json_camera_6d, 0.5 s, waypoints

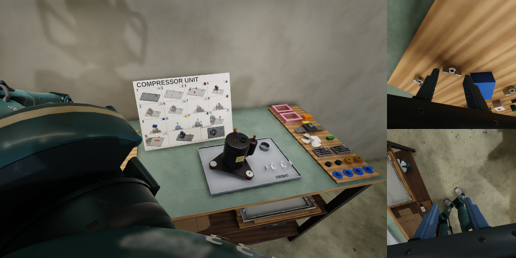R 470 276 103, -1 76 66, 12 65 -75, 48. L -552 74 692, -26 85 46, 64 51 -58, 45. Base. Head 48 41. Camera 553, 0 -75 -66
{"right": {"position": [0.470, 0.276, 0.103], "rotation": [0.993, -0.072, 0.091, 0.116, 0.651, -0.750], "gripper": 0.048}, "left": {"position": [-0.552, 0.074, 0.692], "rotation": [0.724, -0.146, 0.675, 0.640, 0.507, -0.577], "gripper": 0.045}, "base": [0.000, 0.000, 0.000], "head": [0.843, 0.721]}

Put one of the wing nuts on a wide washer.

{"right": {"position": [0.470, 0.277, 0.103], "rotation": [0.993, -0.072, 0.091, 0.116, 0.651, -0.750], "gripper": 0.048}, "left": {"position": [-0.552, 0.084, 0.702], "rotation": [0.724, -0.147, 0.674, 0.640, 0.507, -0.577], "gripper": 0.045}, "base": [0.000, 0.000, 0.000], "head": [0.842, 0.721]}
